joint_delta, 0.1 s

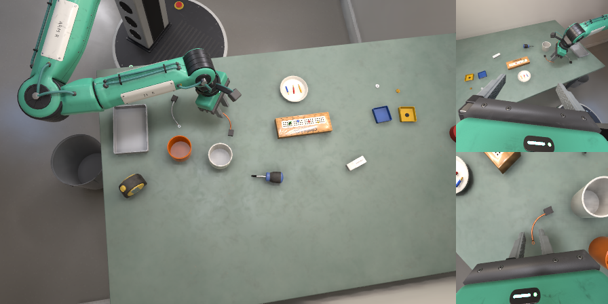R joints 41 73 -49 126 62 -77 -138, 502 -355 42, 34 4 -94, 14 -99 1, 29. L joints 66 28 -38 116 -97 80 -8, 544 14 324, 24 -77 -59, -97 -20 -13, 110. Torso joints 562. Camera 673 -701 1015, -9 24 -97, 85 52 5

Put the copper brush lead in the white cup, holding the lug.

R499500500501499500501500
